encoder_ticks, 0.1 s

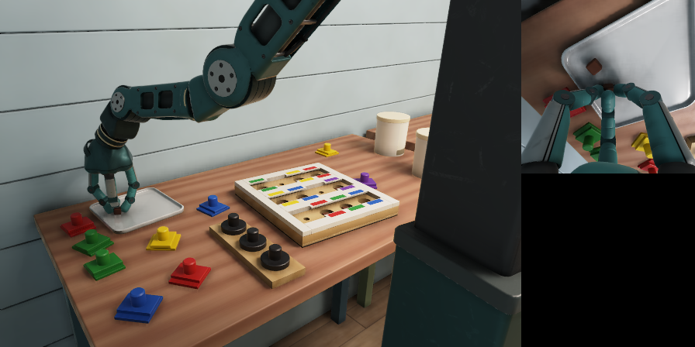R joints -30 35 47 18 -44 152, 542 290 22, 1 0 -100, -66 -75 -1, 11, tips 0 -15 152, 15 9 154, 9 -5 135. Torso joints 772. Base. Camera -286 366 411, 82 -43 -37, -46 -89 0
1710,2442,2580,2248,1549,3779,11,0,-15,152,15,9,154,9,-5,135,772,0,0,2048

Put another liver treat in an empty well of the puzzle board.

1710,2443,2578,2249,1549,3779,0,0,-10,150,7,4,150,9,-5,135,772,0,0,2048
